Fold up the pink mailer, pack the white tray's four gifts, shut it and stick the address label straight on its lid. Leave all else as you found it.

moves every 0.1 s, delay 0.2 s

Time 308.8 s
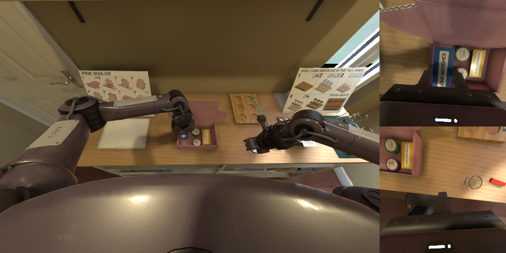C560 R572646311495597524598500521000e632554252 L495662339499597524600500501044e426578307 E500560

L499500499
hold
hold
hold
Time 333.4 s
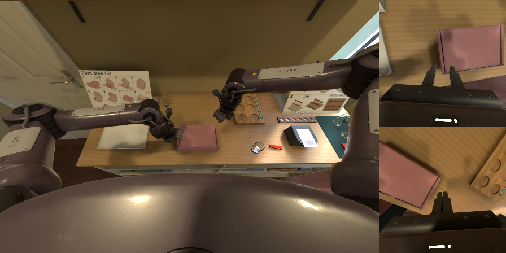C560 R552646346509598517578482561016e600538303 L478653326511596527598494481032e398570294 E500560

R553504480508494491500e539516465 L463496500498497505500
R552504481507494492500e539518459 L473497500498497503500
R552505481507494492500e536517452 L486498499
R553504481508494492500e534515443 L496499499500500501500
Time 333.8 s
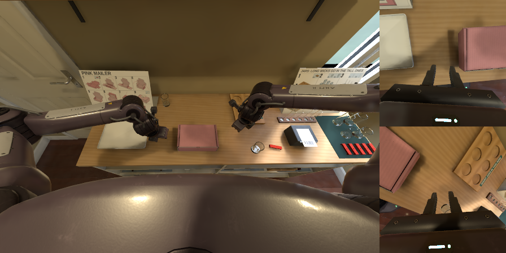C560 R575648338519594530568466565027e618544287 L461651326504597524599500486032e390566288 E500560

R553504481508494492500e530512437
R552504482508494492500e524508433
R551504482508494492500e515505431
R551503481507494492500e508501434
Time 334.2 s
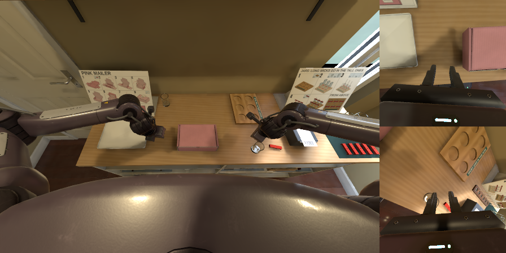C560 R595649332525588541559453565027e629549267 L460651326503597524599500486032e389565287 E500560

R551503481507494492500e503497443
R551503481508493492500e498492454
R552503481509493491500e497488468
R551502483509493491500e497488482
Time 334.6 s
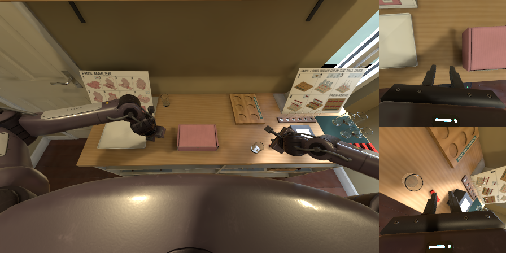C560 R621652323532578554545438564027e633548234 L460651327503597524599500486032e390566288 E500560

R551502483508493492500
R550503482508494492500e500491499
R550502481508494492500e501494509
R549502481508494492500e502500515
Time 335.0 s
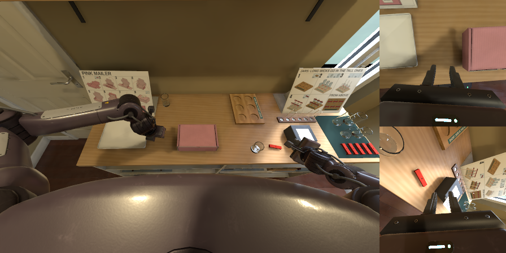C560 R644653316535567566530425559027e632543228 L460651327503597524599500486032e390566288 E500560

R550503482508494492500e503506521
R549505484508494492500e503515527
R540514494509493491500
R529524505509493490500e497553542
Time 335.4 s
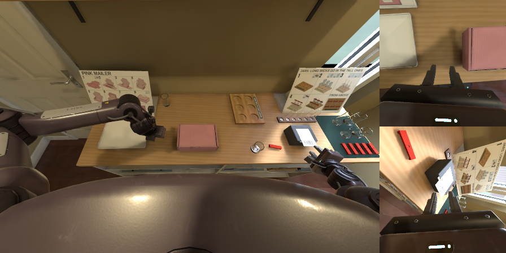C560 R664655309536556575517417553027e633543233 L460651327503597524599500486032e390566288 E500560

R514527514508494492500e492556531
R503526513506497495500e489548520
R498514509504499497500
R498503503
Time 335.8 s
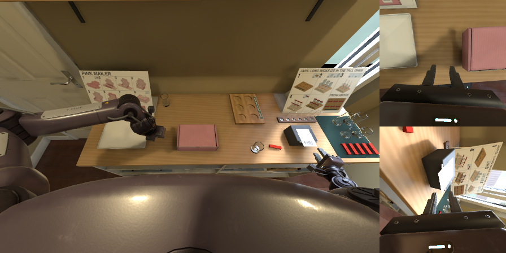C560 R674665311533542584502410544027e631562248 L460651327503597524599501486032e389565288 E500560

hold
hold
hold
R499499500
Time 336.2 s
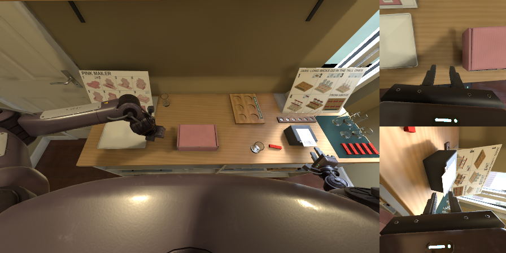C560 R674668313534540585500409542027e630569251 L460651327503597524599500486032e389566288 E500560

R499499503
R501498510500500499500
R501498517
R500499519
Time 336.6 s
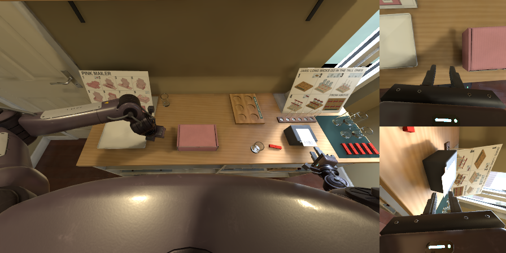C560 R675668316534540585500409542027e629569251 L460651327503597524599500486032e389566288 E500560

R500500517
R499499514
R498498510
R499498505500500500473
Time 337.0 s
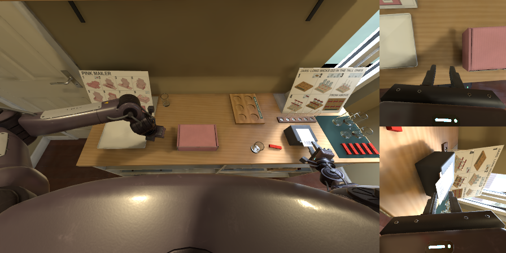C560 R675668323534539585499409542027e629570253 L460651327503597524599500486032e389566288 E500560

hold
R499499499
hold
hold
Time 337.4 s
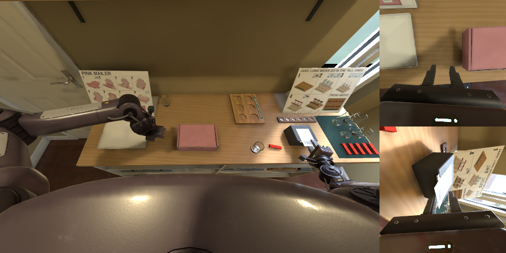C560 R675668325534540585499410543027e629570253 L460651327503597524599500486032e389566288 E500560

hold
hold
hold
hold
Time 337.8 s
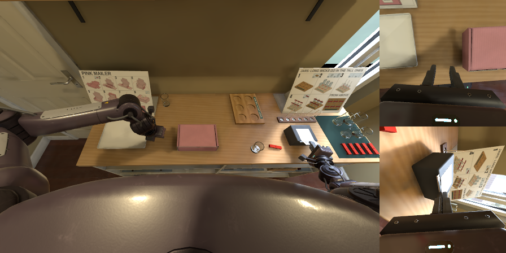C560 R675668325534540585499409542000e629570253 L460651327503597524599500486032e389566288 E500560

hold
R498498499
hold
hold
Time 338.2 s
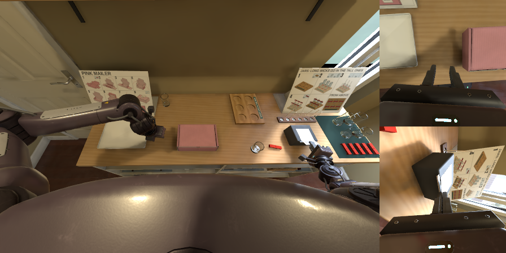C560 R675668325534540585499409542000e629570253 L460651327503597524599500486032e389566288 E500560

R498496499
R498492499
R498488499
R498484500
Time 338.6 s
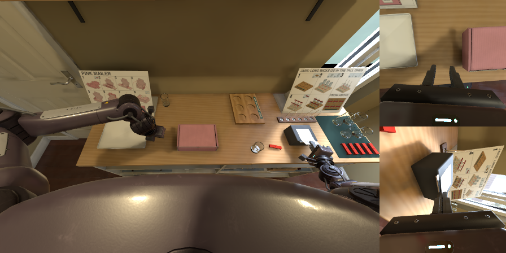C560 R675667325534540585499409543000e629569253 L460651327503597524599501486032e389566288 E500560

R499482500
R499480502
R499478503
R500475503
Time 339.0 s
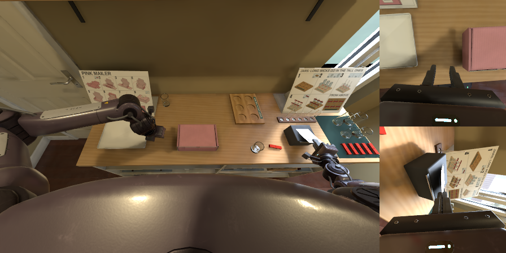C560 R674659326534540585499409543000e632561250 L460651327503597524599500486032e389566288 E500560

R500470502
R496468500
R481479499
R464492500
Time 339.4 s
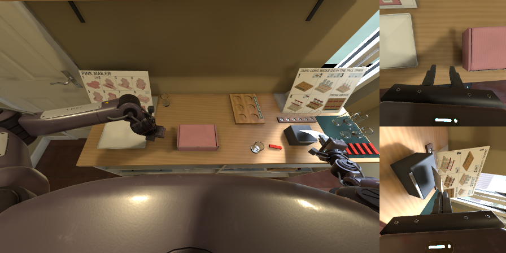C560 R675649327534540585499409543000e633554245 L460651327503597524599501486032e389566288 E500560

R452499501
R447500501
R445500501
R445500501
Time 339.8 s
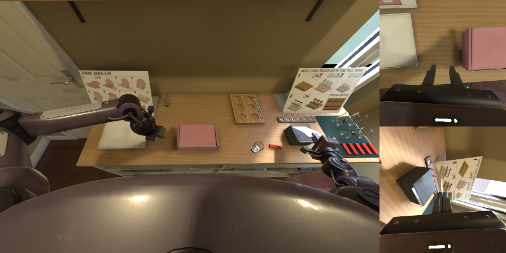C560 R655646327534540585499410543000e633548241 L460651327503597524599500486032e389566288 E500560

R445500501
R445500501
R445500500
R445500501
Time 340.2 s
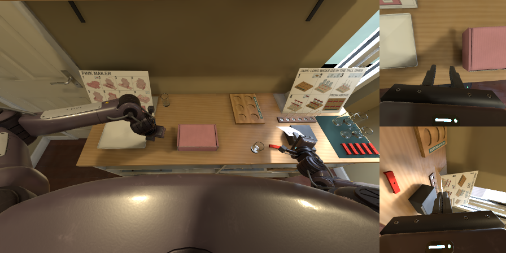C560 R632646328534540585499410543000e633552244 L460651327503597524599500486032e389566288 E500560

R445500501e494527525
R445500501
R445499502
R446501500e485542516
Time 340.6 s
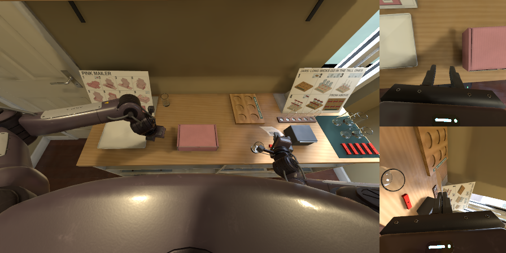C560 R611646328534540585499410543000e632560250 L460651327503597524599500486032e390566288 E500560

R455500500e485542498
R466500499e487538483
R471499499e486535477
R470499499e482537475
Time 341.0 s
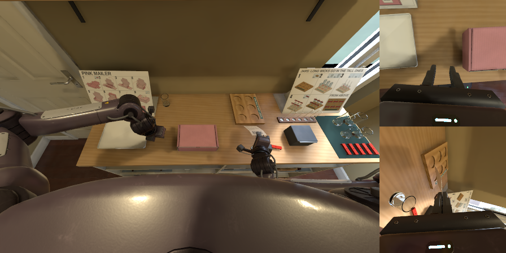C560 R588647329534540585500410543000e625581253 L460652327503597524599500486032e390566288 E500560

R460499501e470546471
R450499501e456553469
R446499501e447551472
R445499501e441544476
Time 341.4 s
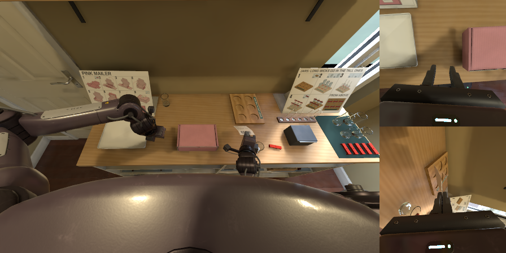C560 R571647329534540585500410543000e611601241 L460652327503597524599500486032e390566288 E500560

R445499501e437536477
R445500500e434528478
R446500500e432520479
R447500501e432512480
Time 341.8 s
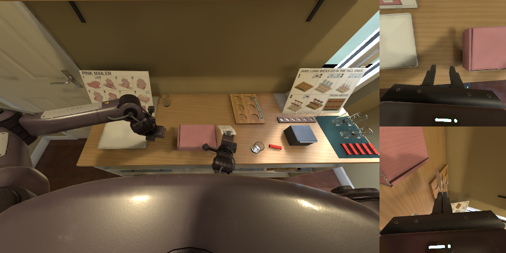C560 R547647330535540585499410543000e584617231 L460652327503597524599500486032e390566288 E500560

R451500501e435504481
R456499500e442498483
R465499499e454495488
R475499499e467495493
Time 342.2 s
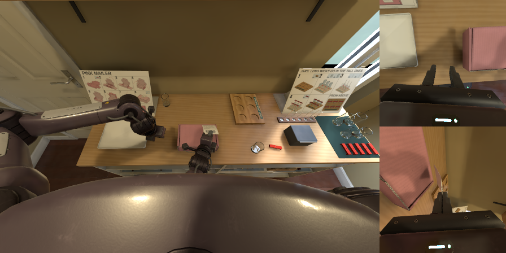C560 R526647331535540585499410543000e556619222 L461652327503597524599500486032e391566288 E500560

R488499500e483497497
R497500499
R501500499
hold
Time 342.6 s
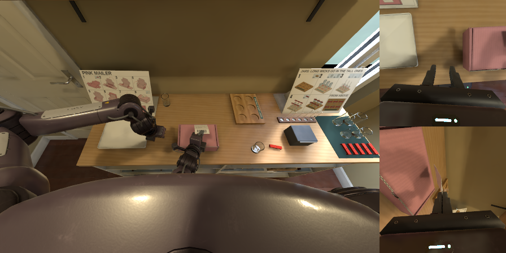C560 R519647331535540585499409543000e547618220 L461651327503597524599500486032e391566288 E500560

hold
hold
R502500499
R503500499
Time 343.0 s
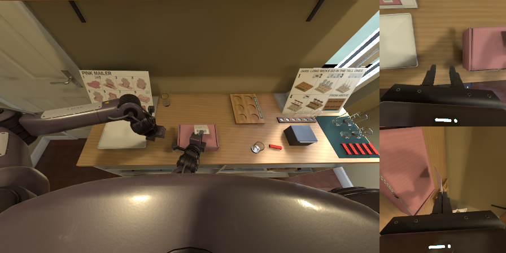C560 R519647331534540585499409542000e547618220 L461651327503597524599500486032e391566288 E500560

hold
hold
hold
R501501498
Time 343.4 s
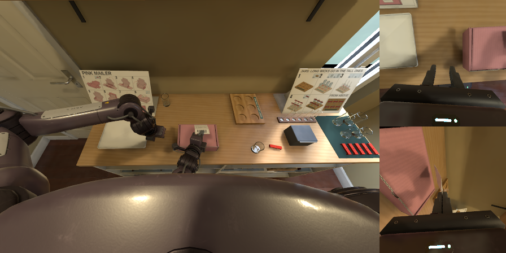C560 R519647331534540585499409542000e547618220 L461651327503597524599500486032e391566288 E500560

R502507498500500501500
R504513498500499501500
R503516497
R502516496
R501517496
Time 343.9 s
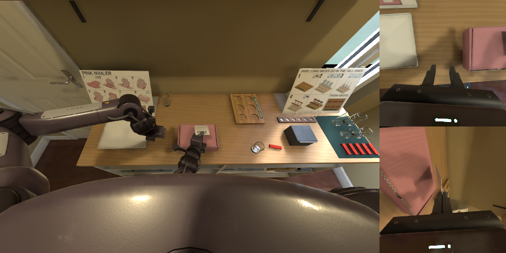C560 R520651330533540585499410543000e549618219 L461651327503597524599500486032e391566288 E500560

R501519495
R500520495
R501519495
R501516497
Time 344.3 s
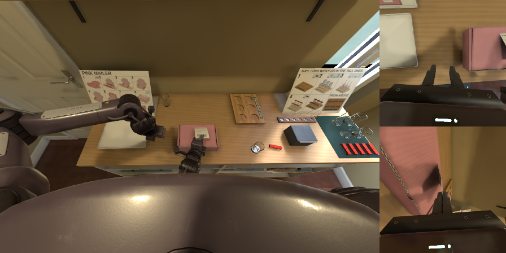C560 R520660329533540585499409542000e549618219 L461651327503597524599500486032e391566288 E500560

R501513498
R501507498
R501502499500500501513
R501499499
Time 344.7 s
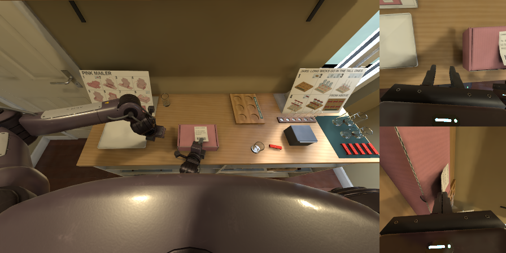C560 R520666328533540585500409542000e548618220 L461651327503597524599500486032e391566288 E500560

R501497499
R501498499500500500500
hold
hold
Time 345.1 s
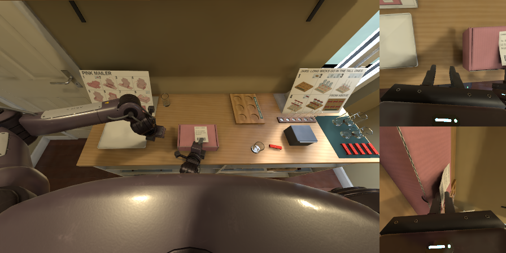C560 R520666328533540585500409542013e549618220 L461651327503597524599500486032e391566288 E500560

hold
R499497494
R498496489
R496494483
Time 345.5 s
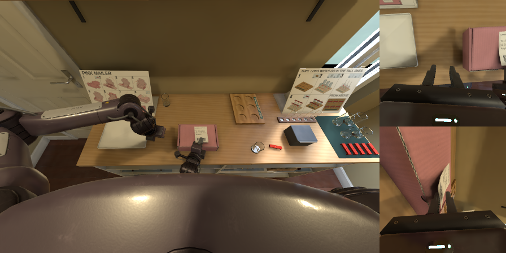C560 R520666327533540585500409542013e548618219 L461651327503597524599500486032e391566288 E500560

R497490480
R504480481
R515470485500500500540 L503500500
R531471489500500500540e524493481 L515501504
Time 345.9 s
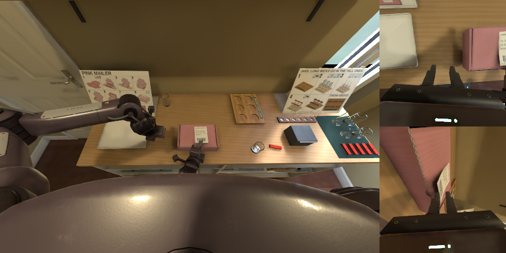C560 R518663321533540585500410543013e549617215 L461651327503597524599500486032e391566288 E500560

R544477493501500500540 L529503509
R552483496501500500540 L540505514
R554487497500500500540 L546506517
R553488496500500500540 L548506518
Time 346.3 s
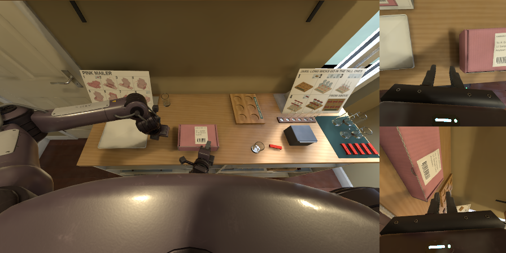C560 R533651317533540586500409542028e566613206 L469653330503597524599500486032e400569297 E500560

R552489496501501500540 L547507516e545507524
R550489496501501500540 L547506516e547505521
R547489496500500500531 L547506517e548505517
R539490496 L547506517
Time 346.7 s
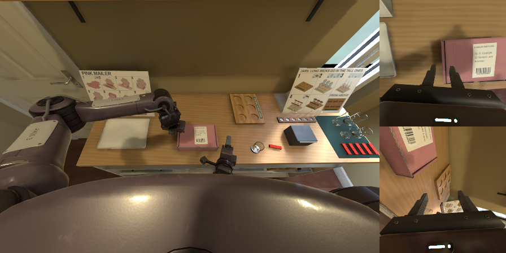C560 R552647315533540585500409543079e579608203 L486656337503597524599500487032e414572305 E500560

R529492497 L547507517
R515496499 L545508516
L539510514
L524517509501499499500
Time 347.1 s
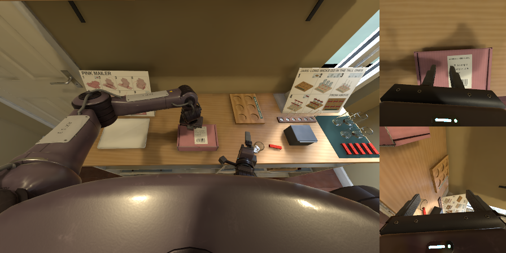C560 R570642315533541585500410543110e596598201 L509659346503597524599501487032e441575311 E500560

L509522503
R498498498 L500521500
L498516499e504503498
L499508499
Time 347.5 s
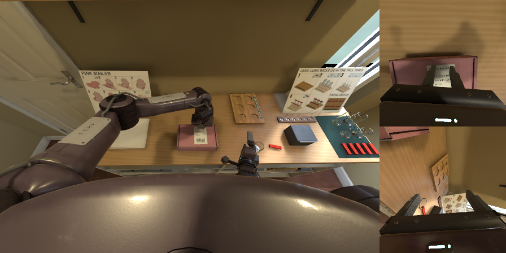C560 R571642315533540585500410543110e596598201 L519668350503597524599500487032e450578310 E500560

L499504498
L499498498
L499492494
L498491480
